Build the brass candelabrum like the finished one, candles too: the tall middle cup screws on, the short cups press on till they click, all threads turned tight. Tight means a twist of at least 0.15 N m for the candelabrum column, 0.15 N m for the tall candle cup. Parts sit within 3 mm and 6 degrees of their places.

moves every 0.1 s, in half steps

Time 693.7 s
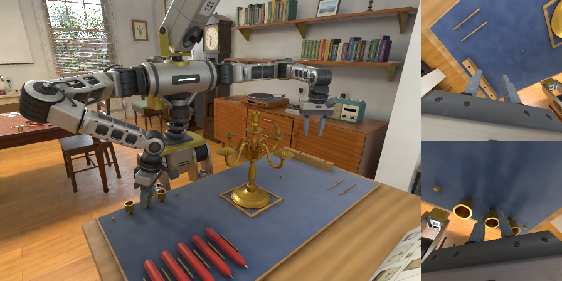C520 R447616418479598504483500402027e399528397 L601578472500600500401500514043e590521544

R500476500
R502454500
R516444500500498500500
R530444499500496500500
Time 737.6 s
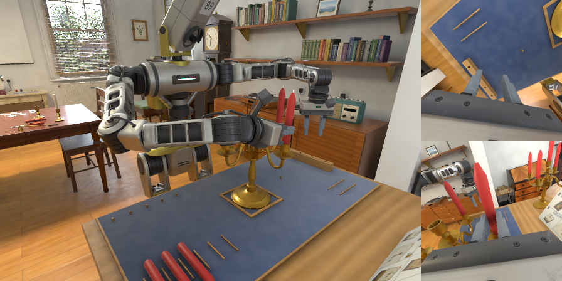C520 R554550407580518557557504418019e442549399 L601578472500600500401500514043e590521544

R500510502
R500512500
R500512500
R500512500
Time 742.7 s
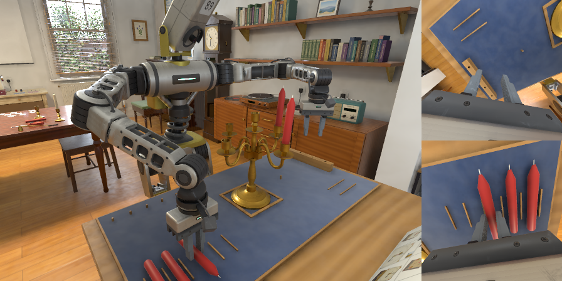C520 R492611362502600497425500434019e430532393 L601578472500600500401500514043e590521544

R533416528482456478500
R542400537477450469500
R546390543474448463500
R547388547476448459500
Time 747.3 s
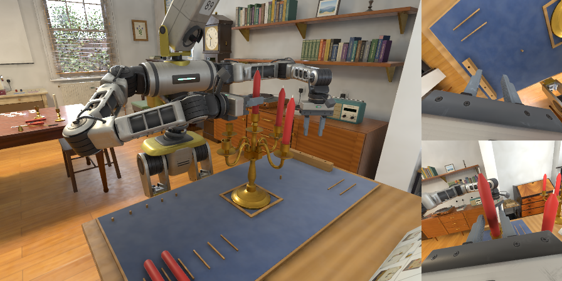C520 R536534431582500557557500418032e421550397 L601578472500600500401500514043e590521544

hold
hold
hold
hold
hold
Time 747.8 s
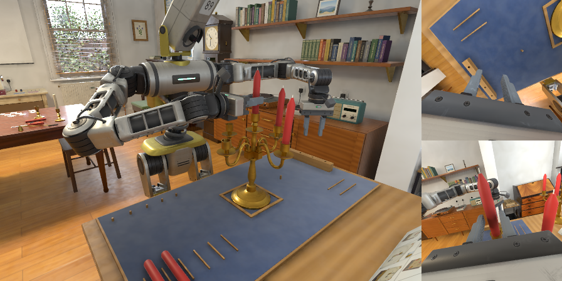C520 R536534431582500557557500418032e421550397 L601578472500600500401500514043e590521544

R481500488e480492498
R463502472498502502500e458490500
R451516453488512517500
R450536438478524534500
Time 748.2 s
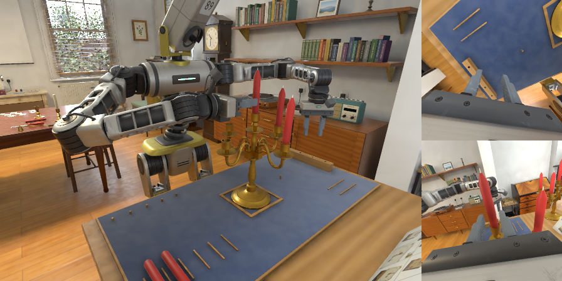C520 R531534427583502556556500417032e413546396 L601578472500600500401500514043e590521544

R444554420475536546500
R440568405478546552500
R436578399482550554500
R436582401486550553500
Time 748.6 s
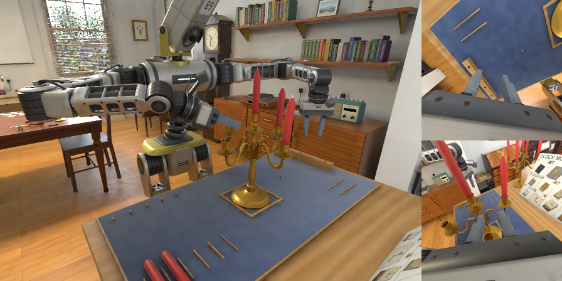C520 R517549407587544524526500403032e398526397 L601578472500600500401500514043e590521544

R436586403492550553500
R436588405496552554500
R437590407500552554500
R439592411506552553500
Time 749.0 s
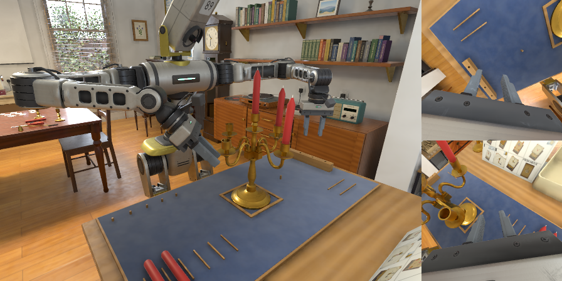C520 R504567387566575493489500401032e396521398 L601578472500600500401500514043e590521544

R438594417513552552500
R438594423515552548500e546498485
R437594427519552546500e554502484
R439594431523552545500
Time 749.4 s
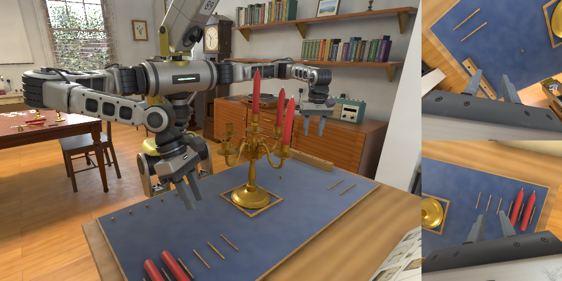C520 R490587369531594484453500412032e405521395 L601578472500600500401500514043e590521544

R444594438528552541500
R451590447528550535500
R464572462522542522500
R476552475513532511500
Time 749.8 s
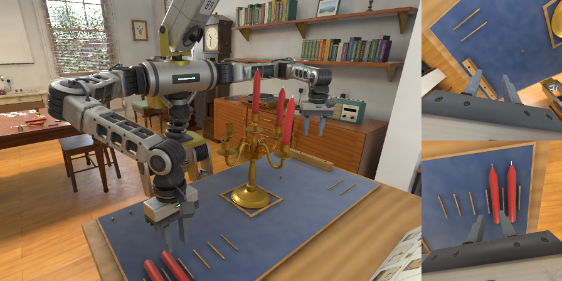C520 R480606358502600498425501434032e419527393 L601578472500600500401500514043e590521544

R487526487504518504500
R496508496500508502500
hold
hold
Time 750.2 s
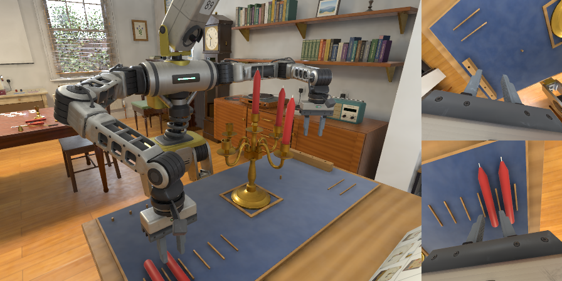C520 R478609357500600500419500441032e421529393 L601578472500600500401500514043e590521544

R502520500500498500500
R502538500
R502548500
R500542500
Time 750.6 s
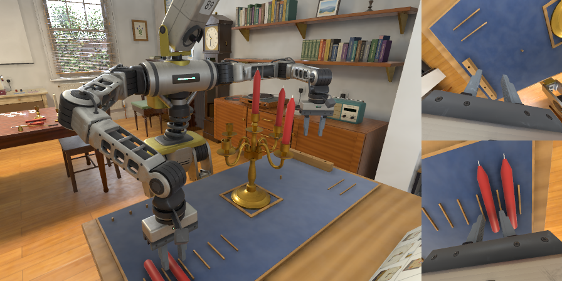C520 R479616357500600500420500440032e423533393 L601578472500600500401500514043e590521544

R500526500
R500510500
hold
R500500500500500500485
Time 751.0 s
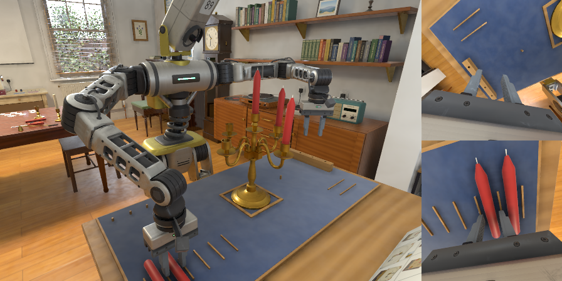C520 R479619357500600500420500440032e424535393 L601578472500600500401500514043e590521544

hold
hold
R500500500500500500497
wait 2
R500486500
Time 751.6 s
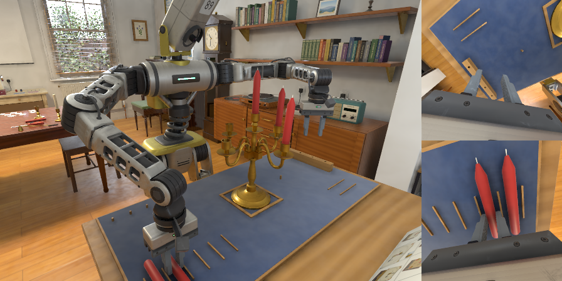C520 R479619357500600500420500440019e424535393 L601578472500600500401500514043e590521544

R502468502498496500500
R507450513492480495500
R513436528487464489500
R523418547482450480500
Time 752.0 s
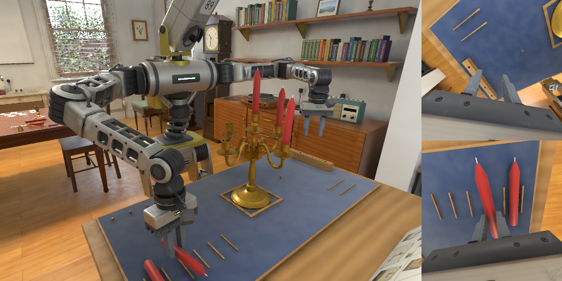C520 R481607361506600494432500427019e418529393 L601578472500600500401500514043e590521544

R532406564477444471500e420452512 Le500502500
R534400576476442463500e414458519
R535402584478442459500
R539404589483442456500
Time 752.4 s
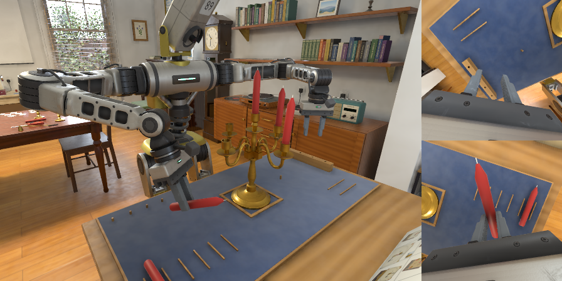C520 R488586377537592485468498405019e400521396 L601578472500600500401500514043e590521544

R538406595489440455500
R540408601493440453500
R541412607497442451500
R542420613503442450500
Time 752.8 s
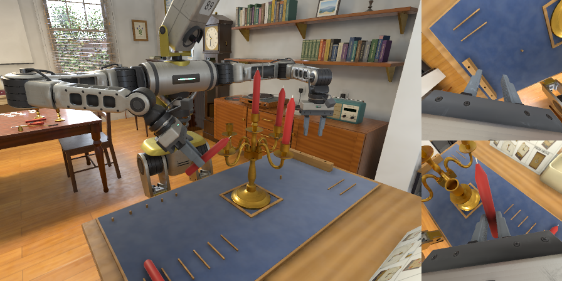C520 R496567399569573504510496401019e388521402 L601578472500600500401500514043e590521544

R544424617509442451500
R546430621515444451500
R547436624519446452500
R549444626523448454500
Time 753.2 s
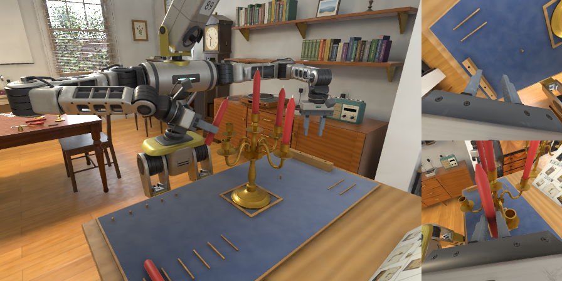C520 R506553424580544541547496412019e388526402 L601578472500600500401500514043e590521544

R549452626525452458500
R549460622528454463500e581572476
R546470613530458465500e588584485
R537484588527472471500e572584500
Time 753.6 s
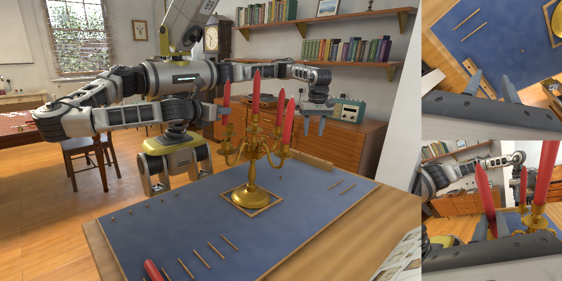C520 R515546447571515568569496428019e404541397 L601578472500600500401500514043e590521544

R526496559520488478500e547570509
R513500530511496487500
hold
hold
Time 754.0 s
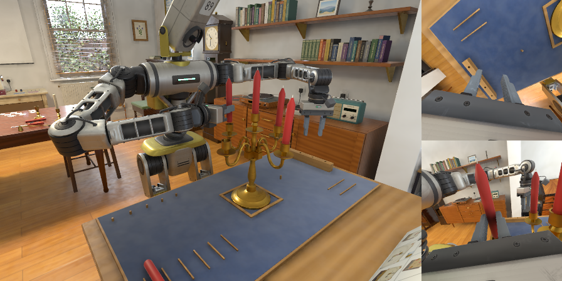C520 R518545455568501573573495432019e411551398 L601578472500600500401500514043e590522544

hold
R500502500
R500508502
R498512502
R500512502
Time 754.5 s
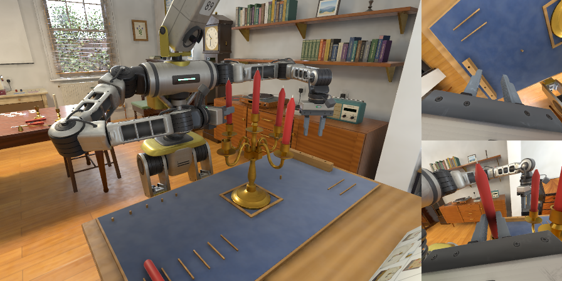C520 R518547455568501573573495432019e411551399 L601578472500600500401500514043e590522544

R500512500
R500512500
R500512498
R500512500
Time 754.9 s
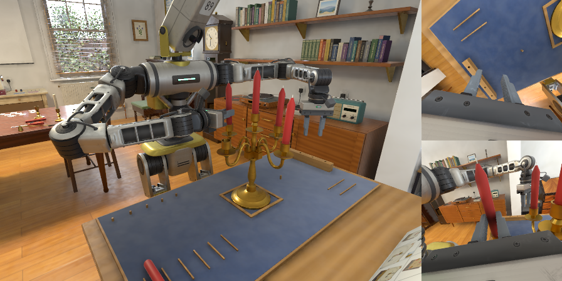C520 R518549455568501573573495432019e410553399 L601578472500600500401500514043e590522544

R500512500
R500512500
R500510500
R500510500
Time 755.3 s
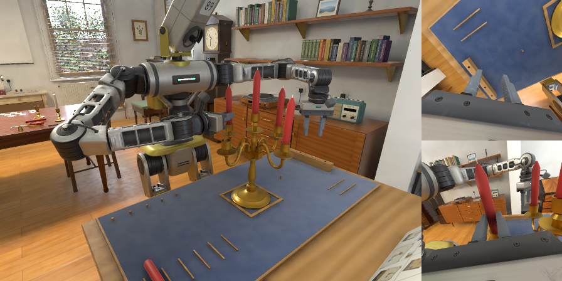C520 R518552455568501573573495432019e410554400 L601578472500600500401500514043e590522544

R500510500
hold
hold
R500500500500500500513
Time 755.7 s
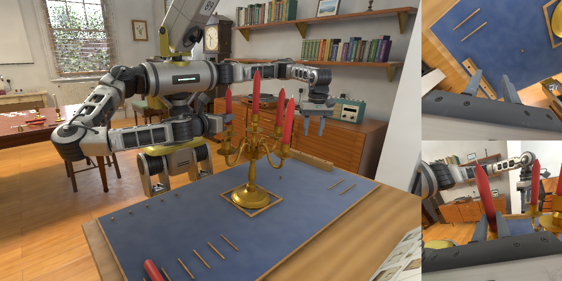C520 R518553455568501573573495432019e410555400 L601578472500600500401500514043e590522544

hold
hold
hold
hold
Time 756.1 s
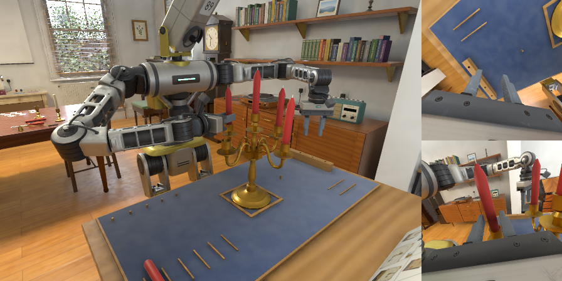C520 R518553455568501573573495432032e410555400 L601578472500600500401500514043e590522544

hold
R484500482
R468502462496500502500
R452510439482502516500
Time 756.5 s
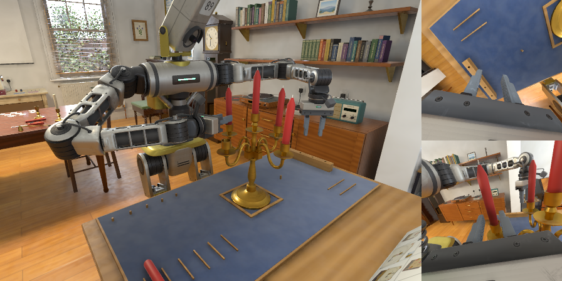C520 R514553450568504573573495432032e406554401 L601578472500600500401500514043e590522544

R444518422469506531500
R442528403462520540500
R445536394461536544500
R450544386465546549500
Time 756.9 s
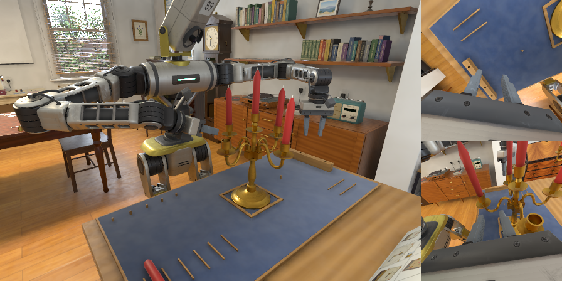C520 R502560429573543553561495421032e391536401 L601578472500600500401500514043e590522544

R452550384468550551500
R456554385474554552500
R458558385478556552500e498466500
R458562387486558555500e515474490
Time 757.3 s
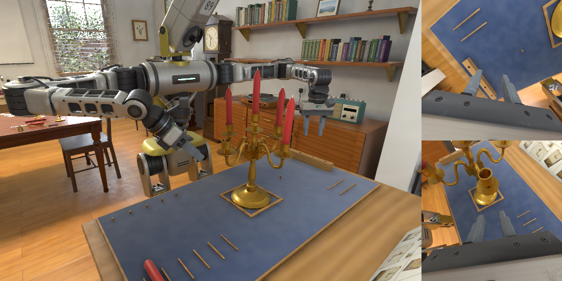C520 R492571404563576515527497404032e385526403 L601578472500600500401500514043e590521544

R457564389490558555500e532484481
R459566391496558554500e545494477
R459566395503560551500e553498473
R458568399507560547500e561500472
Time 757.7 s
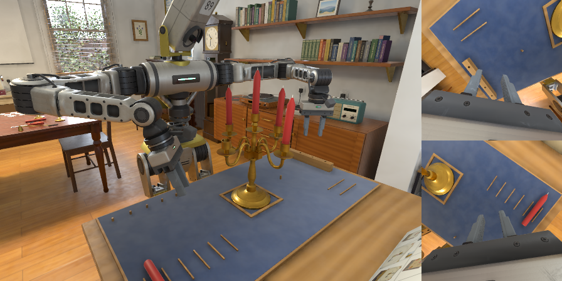C520 R483585381532595494484499401032e393524399 L601578472500600500401500514043e590521544

R460568403512560543500e569504473
R462568405516560540500
R461568409517558534500
R463566416514558522500
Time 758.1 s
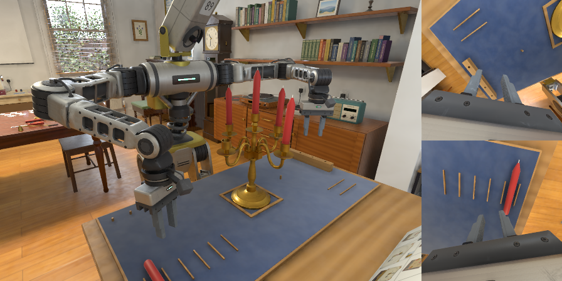C520 R474599361503600497444500417032e408526394 L601578472500600500401500514043e590522544

R468562424509556511500
R478552443504548504500
R488540463500538500500
R496522483500522498500
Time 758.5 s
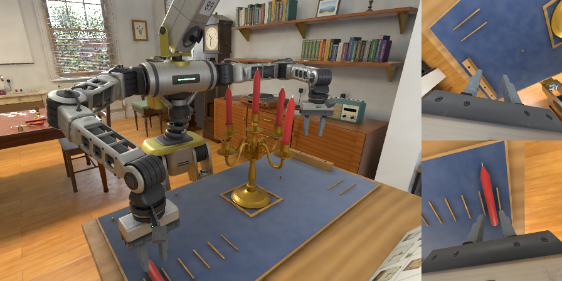C520 R469609350500600500420500440032e415532393 L601578472500600500401500514043e590522544

R498508496
hold
hold
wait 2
R502520500
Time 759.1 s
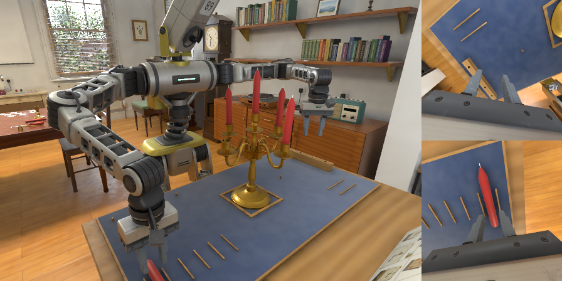C520 R469609350500600500420500440032e416533393 L601578472500600500401500514043e590522544

R502540500
R502550500
R502544500
R500526502
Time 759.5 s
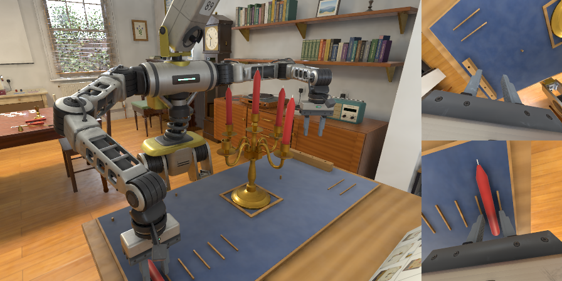C520 R470617350500600500420500440032e418537394 L601578472500600500401500514043e590522544

hold
R500500500
R500500500500500500485
hold
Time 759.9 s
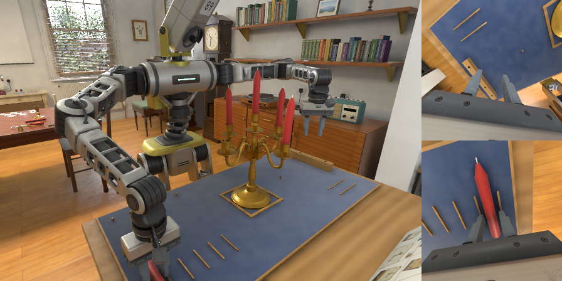C520 R470619350500600500420500440020e418538394 L601578472500600500401500514043e590522544

hold
R500500500500500500497
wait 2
R500486500
R502468500498498500500
R512448501487484489500
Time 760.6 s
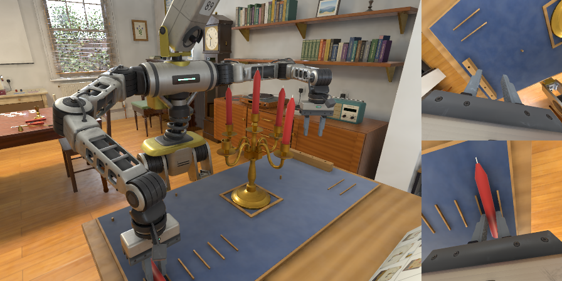C520 R470616350500600499420500440019e417536393 L601578472500600500401500514043e590522544

R523432506476466477500
R538412518469454469500
R549400529468446462500e424464516
R556396540473444455500e425472522
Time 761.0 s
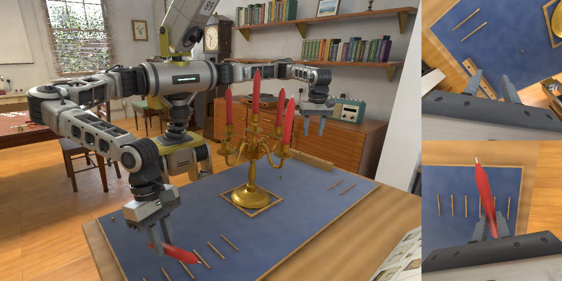C520 R477599354524595483443500418019e402529396 L601578472500600500401500514043e590522544

R559398550477444451500
R558400558481444450500
R558404564485444448500
R557408574492444445500
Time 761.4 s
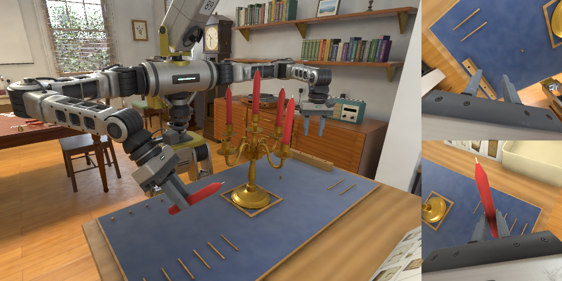C520 R489577366563577487480500402019e389527401 L601578472500600500401500514043e590521544

R556412582498444445500
R555416590504446446500
R554420598508446447500
R551428604512448447500
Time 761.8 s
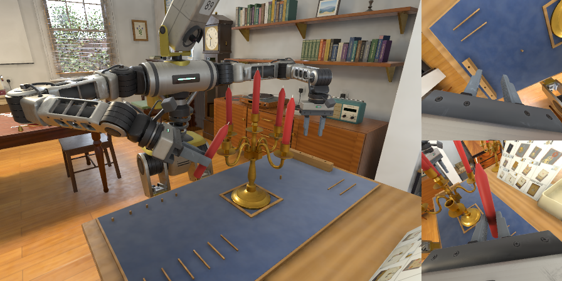C520 R501559384587547518520500402019e387532403 L601578472500600500401500514043e590521544

R547436606515452449500
R543446605521456452500
R540454599523462456500
R530472576520474464500e536550498
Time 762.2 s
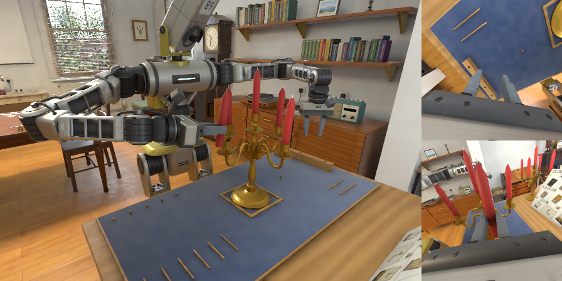C520 R509548404587515547548500412019e395543401 L601578472500600500401500514043e590521544

R519486550517488472500
R509496525510496483500
hold
hold
